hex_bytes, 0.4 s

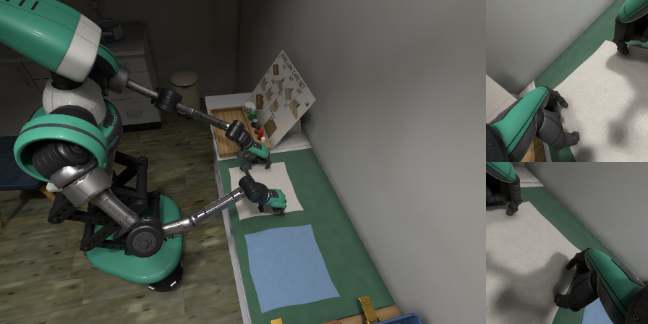R 146 847 499, -1 100 -1, 94 1 33, 36, tips 15 12 124, 15 82 125, 6 44 74, -10 40 66, -21 39 60. L 107 847 696, 0 100 -1, -100 0 -6, 36, tips 15 -12 124, 15 -82 125, 6 -44 74, -10 -40 66, -22 -39 60. Base. Camera 863, 4 76 65, 100 -5 0

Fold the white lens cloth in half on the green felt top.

7FB7F983F800800800A058008008008008008008008008008008008008008008007F9801847800800800A01800800800800800800800800800800800800800800800800800800
